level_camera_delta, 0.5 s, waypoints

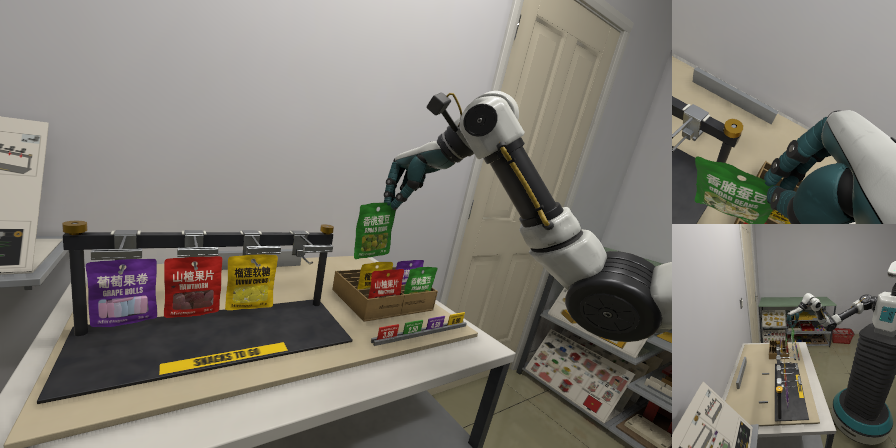R 128 87 606, -26 96 -2, -49 -12 86, 0, tips 15 40 124, 24 51 126, 6 52 125, -10 43 56, -22 42 51. Base. Camera 1230, 3 24 97, 99 -14 0

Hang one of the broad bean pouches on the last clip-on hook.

R455566405507497503501t502515494i498491497m500492496r500500500l500500500 B500500500
